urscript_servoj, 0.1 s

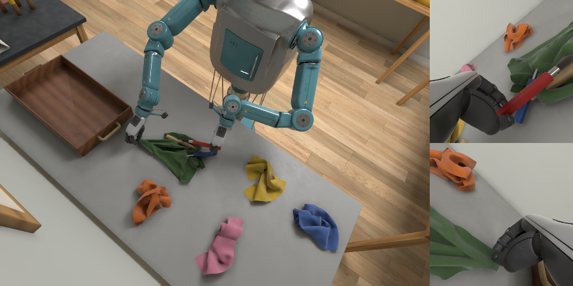R joints 71 17 -86 53 32 -42 60, 684 -146 829, 14 0 -99, 99 0 14, 0, tips 16 43 122, 21 56 124, 5 57 124. L joints 52 33 -66 109 18 -92 81, 499 157 868, 0 0 -100, -95 -31 0, 12, tips 16 -31 124, 21 -59 125, 4 -57 125. Torso joints 325. Base. Camera 949 357 1792, -44 -20 -87, -60 79 12
servoj([1.2401, 0.2966, -1.4970, 0.9235, 0.5665, -0.7317, 1.0541]) # right
rq_move(255) # right
set_thumb([0.016, 0.043, 0.122]) # right
set_index([0.021, 0.056, 0.124]) # right
set_middle([0.005, 0.057, 0.124]) # right
servoj([0.9071, 0.5734, -1.1597, 1.8962, 0.3084, -1.6115, 1.4074]) # left
rq_move(222) # left
set_thumb([0.016, -0.031, 0.124]) # left
set_index([0.021, -0.059, 0.125]) # left
set_middle([0.004, -0.057, 0.125]) # left
set_torso([0.325])
set_base([0.000, 0.000, 0.0000])

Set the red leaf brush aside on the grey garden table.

rq_move(254) # right
set_thumb([0.017, 0.047, 0.120]) # right
set_index([0.021, 0.051, 0.122]) # right
set_middle([0.005, 0.056, 0.123]) # right
servoj([0.9081, 0.5836, -1.1593, 1.9046, 0.3149, -1.6000, 1.3941]) # left
rq_move(255) # left
set_thumb([0.017, -0.050, 0.117]) # left
set_index([0.020, -0.046, 0.120]) # left
set_middle([0.004, -0.051, 0.122]) # left
set_base([0.000, 0.000, 0.0001])
